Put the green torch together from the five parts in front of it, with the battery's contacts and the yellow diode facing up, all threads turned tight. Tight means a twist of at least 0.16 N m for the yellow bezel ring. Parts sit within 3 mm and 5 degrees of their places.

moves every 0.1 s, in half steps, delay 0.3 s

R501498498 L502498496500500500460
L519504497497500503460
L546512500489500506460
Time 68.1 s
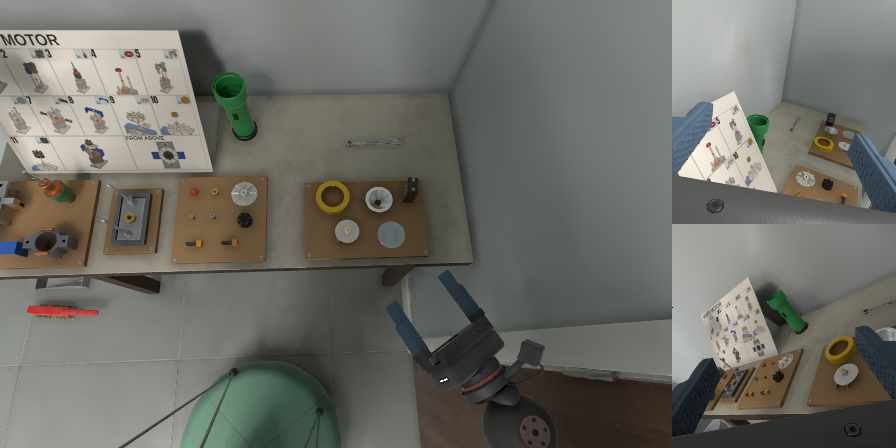C572 R534641269448507585578543545110e547615099 L373608328592507538538508408110e309628184

L578522500480498511460
L602532500474496515460
L617536500471496518476e485488546
L624540498468494519500e497496558
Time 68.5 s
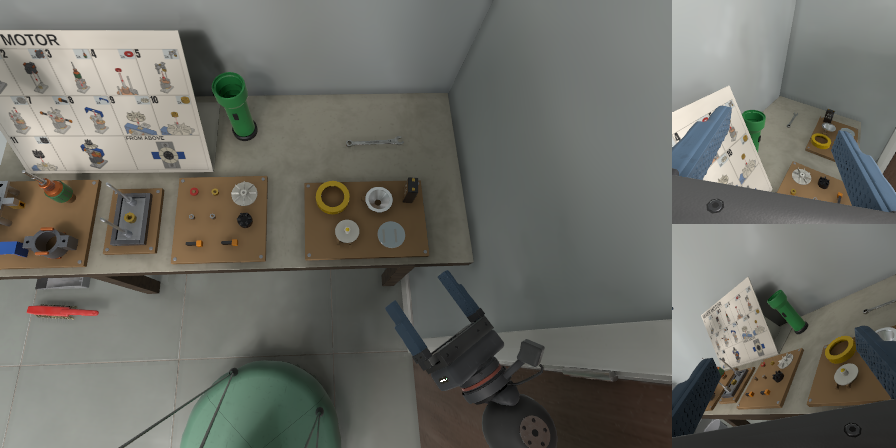C572 R533641269448507585578543545110e547615099 L379610328592512538537504407072e308627185

L626540499467492521500e513506566
L624540498468492519500e531516570
L624540498468490519500e552528572
L624540498470490520500e573536570
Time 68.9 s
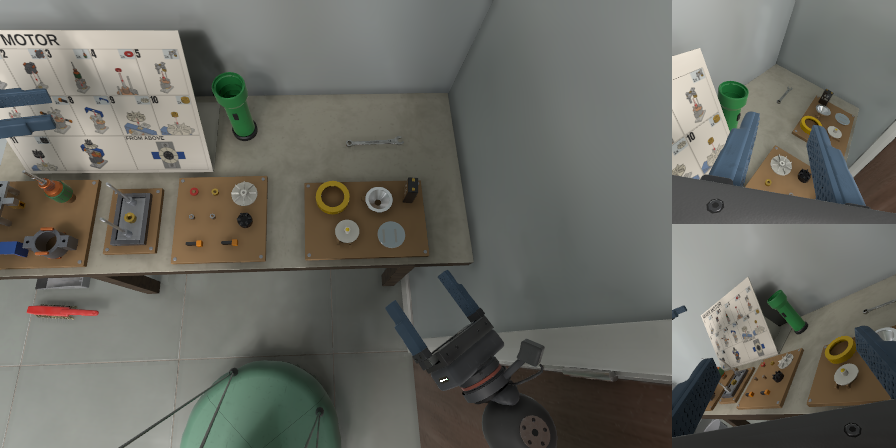C572 R533641269448507585578543545110e547615099 L400617329589528536540491409040e306625194

L622538500470488520500e589540568
R502498496 L620538499470486520500e602540567
L620538499472486521500e610538564
L623538498471486522500e621536564
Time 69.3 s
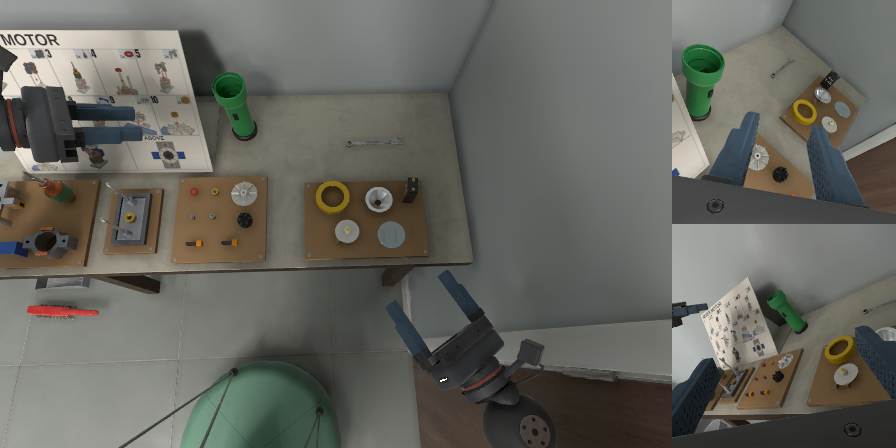C572 R534641269448507585578543545110e547615099 L430628329580551533550475417040e316631208

L618538498473484523500
L621540497474482521500
L620540499474482521500
L616538499475482522500e632510552
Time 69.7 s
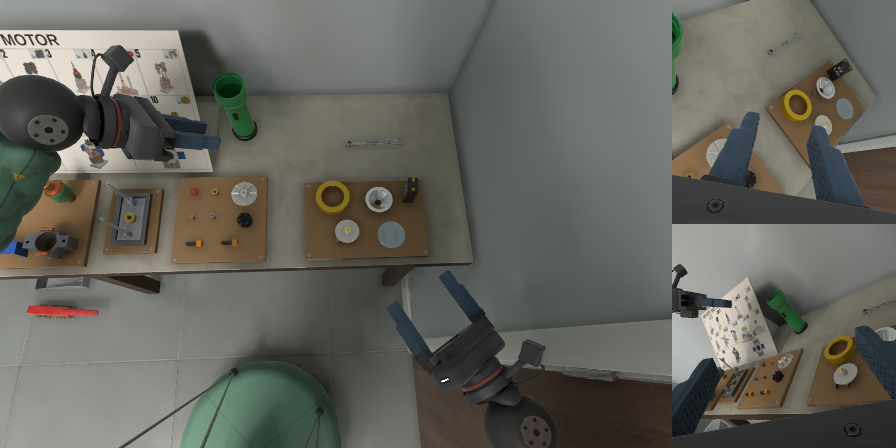C572 R534641269448507585578543545110e547615099 L455637329568568528562467429040e338638221

L616536499477482523500e636504547
L619536496477480523500e617488563
L616534497480480522500e574462603
L617534500479478524500e554438634
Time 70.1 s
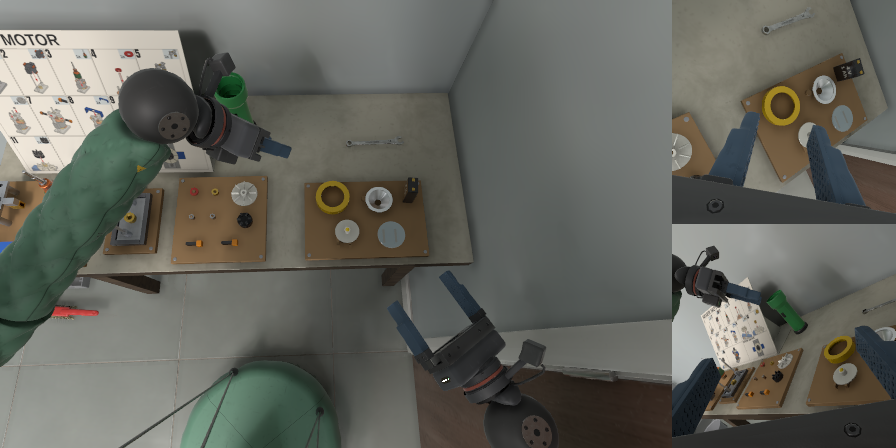C572 R534641269448507585578543545110e547615099 L481646329552583521576467445040e365642233

L611536499479478524500e558424640
L614534498482478523500e575412636
L614534496484478523500e601412616
L614532496484478523500e628418582
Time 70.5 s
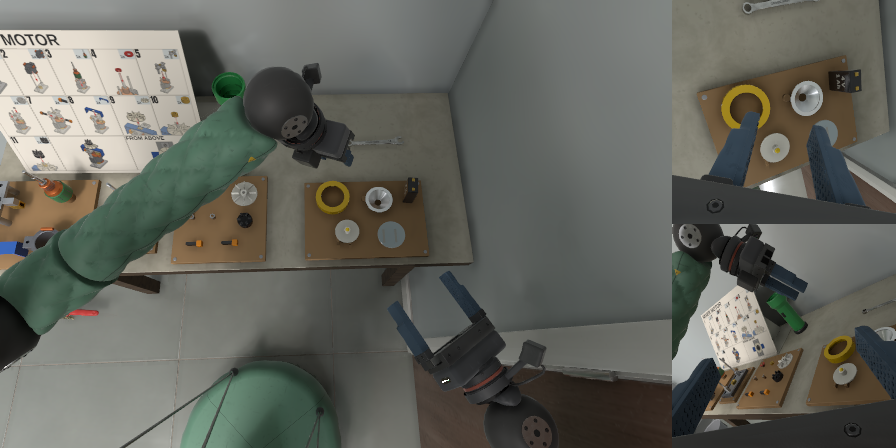C572 R534641269448507585578543545110e547615099 L507654329534593514589473462040e384636252

L611538495484478523500e640422559
L596544495486478522500e635416551
L572548498490480519500e620428534
L541544500494486515500
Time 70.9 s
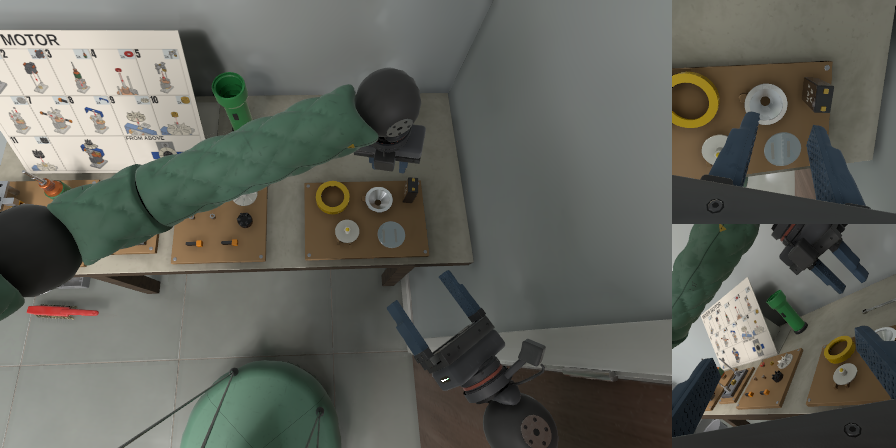C572 R534641269448507585578543545110e547615099 L531662329515599506597487480040e404618275

L516532498496492509500
L503512497
L499498497
hold
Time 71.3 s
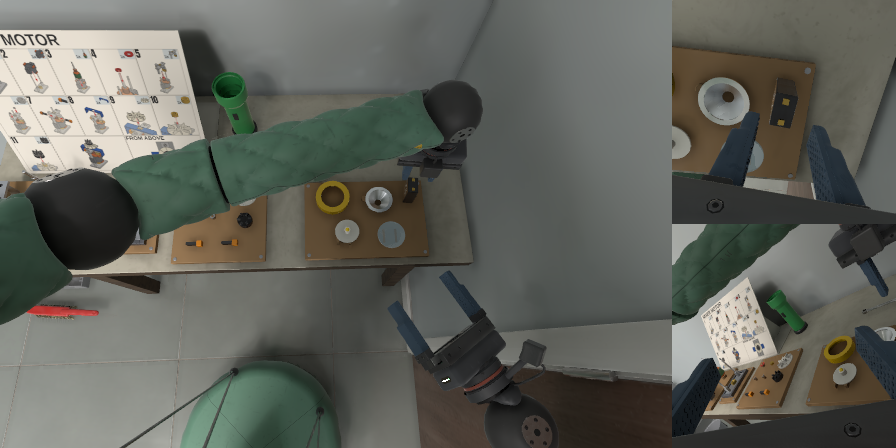C572 R534641269448507585578543545110e547615099 L545673329500600500600500493040e427605282

hold
hold
hold
L499494497
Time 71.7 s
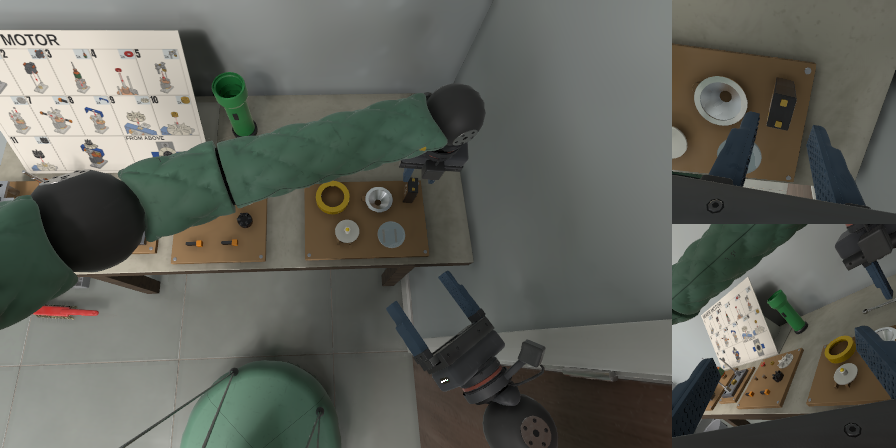C572 R534641269448507585578543545110e547615099 L545674329500600500600500494040e429605281

hold
hold
L496496498
hold
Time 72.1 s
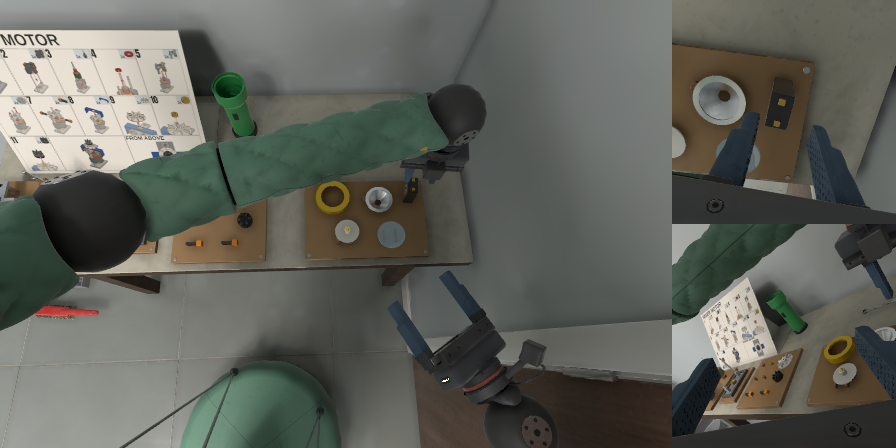C572 R534641269448507585578543545110e547615099 L546674329500600500600500494040e429605281

L496500498
L496518498
L494534498
L494538498
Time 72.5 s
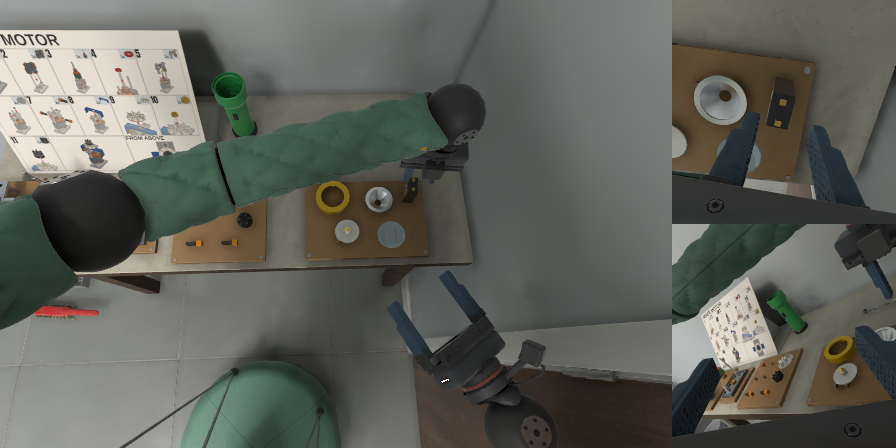C572 R534641269448507585578543545110e547615099 L546673329500600500600500494040e429605281

L494530500
L496518500
L496510498e511490505
hold
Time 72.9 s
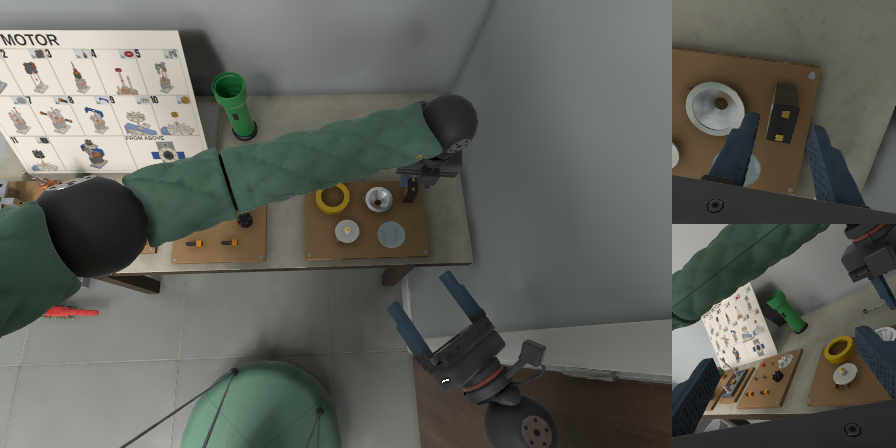C572 R534641269448507585578543545110e547615099 L545680329500600500600500494040e430606280

hold
hold
hold
hold
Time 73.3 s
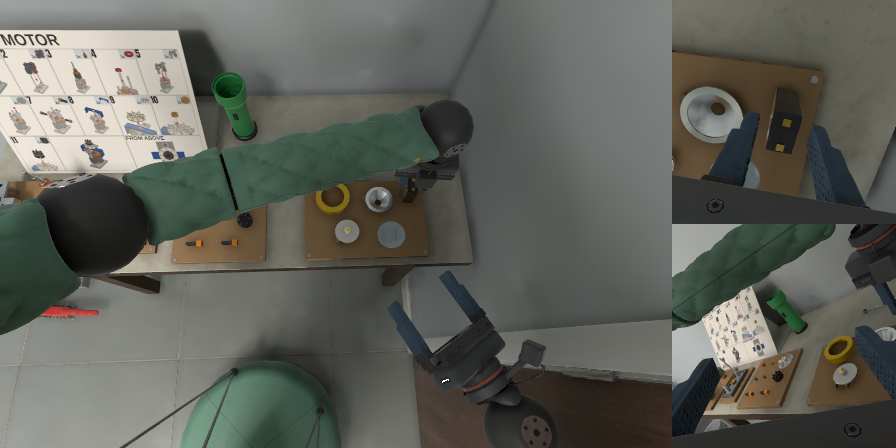C572 R534641269448507585578543545110e547615099 L545683329500600500600500494040e430605280

L496496498
hold
hold
hold
L497496497500500500478
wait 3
L498490499
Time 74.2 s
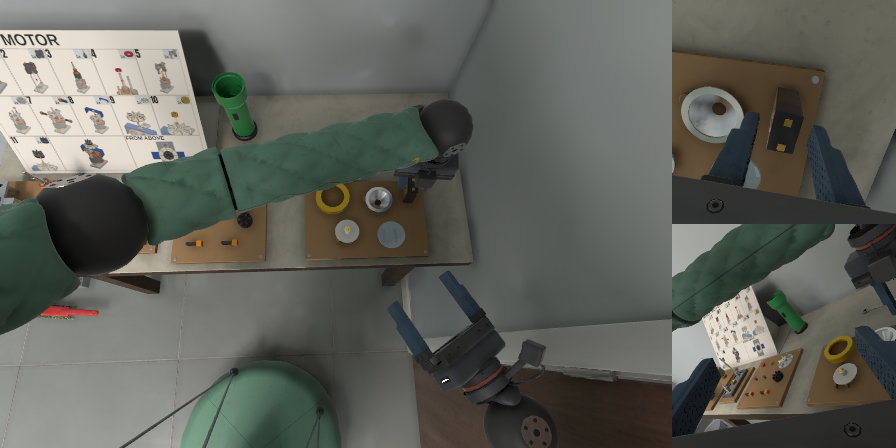C572 R534641269448507585578543545110e547615099 L545683329500600500600500494040e430605280

L498468499
L496444500500502500495
L482430506500508500500
L463428515500516500500
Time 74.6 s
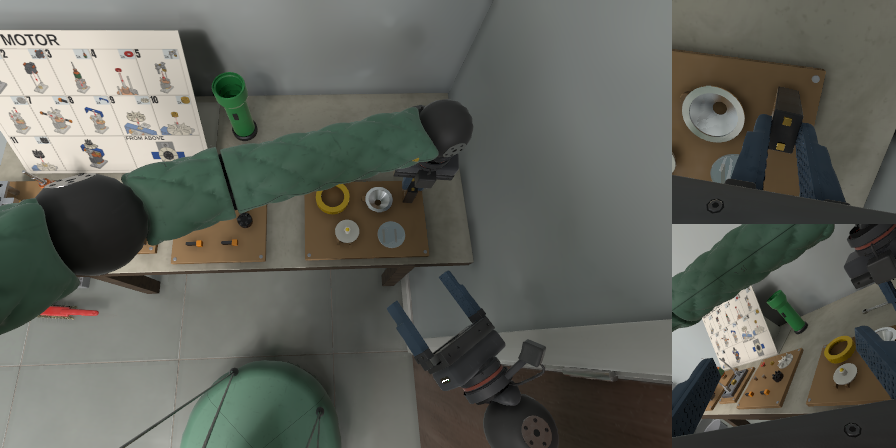C572 R534641269448507585578543545110e547615099 L544683329499600500600501494022e430605280

L431436529500530500500
L408448537498540499500
L394450546500544500500
L391450547500546500500e407474539
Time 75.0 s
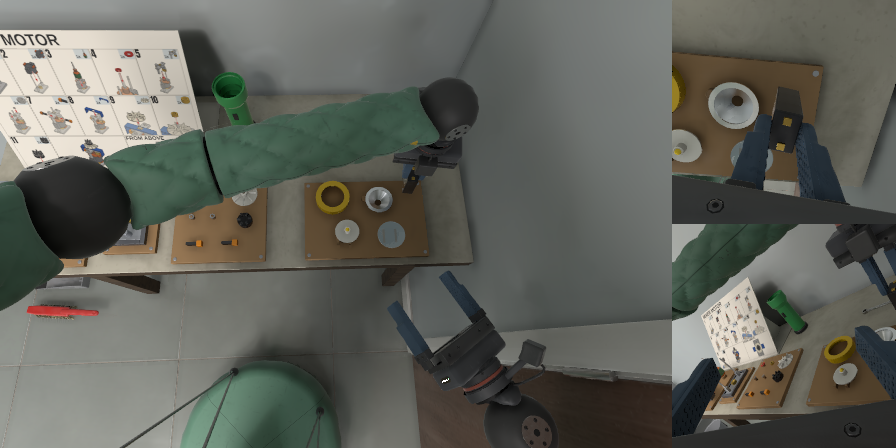C572 R534641269447507585578543545110e547615099 L541670331499600500599501488022e423603286

L393450548500548500500e411472536
L397454543500546500500
L394452546500546500500
L394452544499546502500
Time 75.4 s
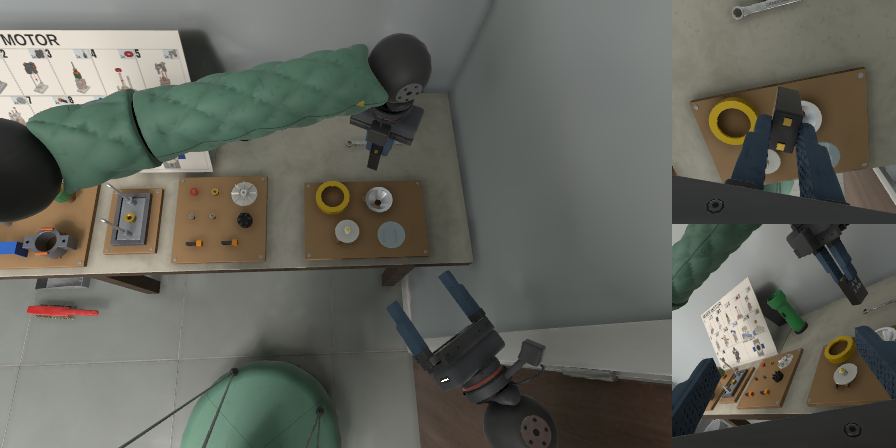C572 R534641269448507585578543545110e547615099 L520660340500600501591500458022e402598295

L394452546499546502500
L396452545500546500500
L394452546498546499500
L394454544498546499500e424460511
